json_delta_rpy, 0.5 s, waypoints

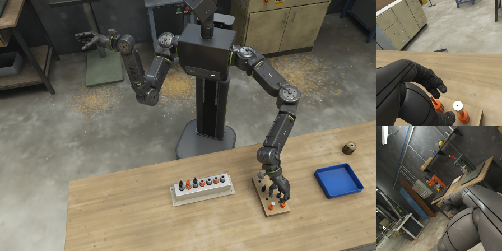R 388 -486 519, 75 -66 1, -66 -75 5, 81, tips 13 -10 103, 18 89 104, 3 90 105, -11 90 102, -24 88 86. L 645 494 116, 32 -7 -95, -21 -98 0, 28, tips 13 -19 104, 21 -60 106, 6 -60 105, -8 -33 55, -18 -33 50. Base. Camera 1183 329 1209, -57 -23 -79, -33 94 -4

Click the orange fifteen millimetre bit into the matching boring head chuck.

{"right": {"position": {"x": 0.7, "y": -0.2, "z": -0.3}, "rotation": {"roll": 0.1, "pitch": 0.0, "yaw": 0.0}}, "left": {"position": {"x": 15.5, "y": -4.0, "z": -66.5}, "grip": 0.23, "thumb": {"thumb_x": -1.0, "thumb_y": -4.0, "thumb_z": 0.0}, "index": {"index_x": -1.0, "index_y": 7.0, "index_z": -1.0}, "middle": {"middle_x": -1.0, "middle_y": 5.0, "middle_z": 0.0}, "ring": {"ring_x": -0.1, "ring_y": 0.0, "ring_z": -0.6}, "little": {"little_x": 0.2, "little_y": 0.0, "little_z": 0.0}}, "base": {"forward": -0.1, "left": -0.1, "turn_left": 0.0}}
